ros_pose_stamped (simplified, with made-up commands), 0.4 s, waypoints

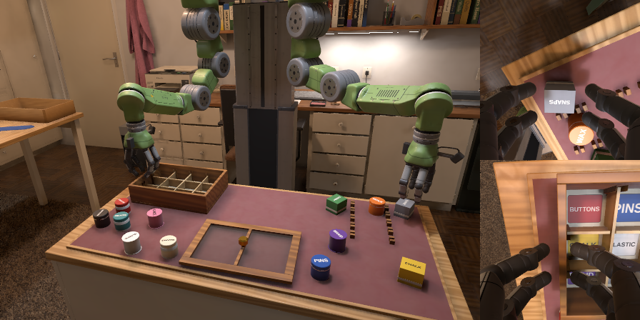R 442 -291 900, 0 0 -100, 1 100 0, 22, tips 18 -19 147, 18 20 146, -18 20 146, -18 -18 147. L 399 549 912, 0 0 -100, 91 -42 0, 54, tips 18 35 146, 18 -34 146, -18 -35 146, -18 35 146. Base. Camera 1302 342 1374, -87 -29 -40, -30 95 -3
right_pose: {position: {x: 0.4422, y: -0.2912, z: 0.9002}, orientation: {x: -0.005, y: -1.000, z: -0.001, w: 0.001}}
right_gripper: {position: 0.0220}
right_thumb: {thumb_x: 0.0185, thumb_y: -0.0185, thumb_z: 0.1466}
right_index: {index_x: 0.0184, index_y: 0.0195, index_z: 0.1465}
right_middle: {middle_x: -0.0184, middle_y: 0.0196, middle_z: 0.1462}
right_ring: {ring_x: -0.0184, ring_y: -0.0183, ring_z: 0.1467}
left_pose: {position: {x: 0.3993, y: 0.5492, z: 0.9117}, orientation: {x: -0.843, y: -0.537, z: 0.001, w: 0.002}}
left_gripper: {position: 0.0535}
left_thumb: {thumb_x: 0.0184, thumb_y: 0.0350, thumb_z: 0.1463}
left_index: {index_x: 0.0184, index_y: -0.0345, index_z: 0.1463}
left_middle: {middle_x: -0.0184, middle_y: -0.0345, middle_z: 0.1464}
left_ring: {ring_x: -0.0184, ring_y: 0.0349, ring_z: 0.1463}
base: {forward: 0.0000, left: 0.0000, turn_left: 0.000}

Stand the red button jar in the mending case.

right_pose: {position: {x: 0.4420, y: -0.2908, z: 0.9223}, orientation: {x: -0.005, y: -1.000, z: -0.001, w: 0.002}}
right_gripper: {position: 0.0213}
right_thumb: {thumb_x: 0.0185, thumb_y: -0.0184, thumb_z: 0.1466}
right_index: {index_x: 0.0184, index_y: 0.0191, index_z: 0.1465}
right_middle: {middle_x: -0.0184, middle_y: 0.0198, middle_z: 0.1463}
right_ring: {ring_x: -0.0184, ring_y: -0.0184, ring_z: 0.1463}
left_gripper: {position: 0.0537}
left_thumb: {thumb_x: 0.0184, thumb_y: 0.0348, thumb_z: 0.1463}
left_index: {index_x: 0.0184, index_y: -0.0346, index_z: 0.1463}
left_ring: {ring_x: -0.0184, ring_y: 0.0348, ring_z: 0.1463}
base: {forward: 0.0000, left: 0.0002, turn_left: 0.000}
